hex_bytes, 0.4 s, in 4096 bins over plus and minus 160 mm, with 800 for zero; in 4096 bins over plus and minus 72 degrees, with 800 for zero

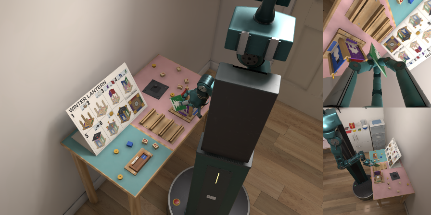R 126 1276 1071, -58 72 37, -70 -68 22, 0, tips 0 -7 151, 9 5 152, -6 3 151. Base. Camera 1469, 1 78 63, 100 -1 0

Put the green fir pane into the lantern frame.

6018747A87CC769C84F28800800800800800800800800800800800800
